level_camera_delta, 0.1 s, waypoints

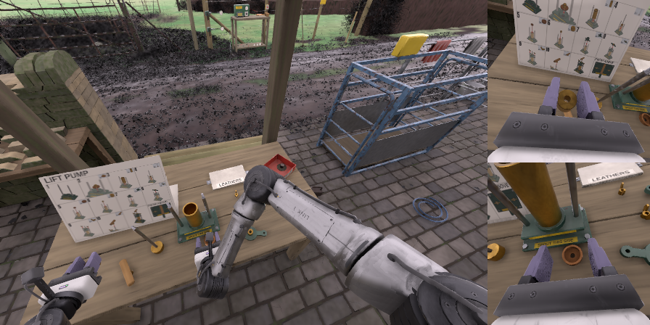R -138 690 222, -27 46 85, 95 0 31, 60. L -463 569 122, -29 37 88, 95 0 32, 30. Base. Camera 1521, 0 74 67, 100 0 0

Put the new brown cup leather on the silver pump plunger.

R499503502500499500500 L501500501500500501497 B500500500
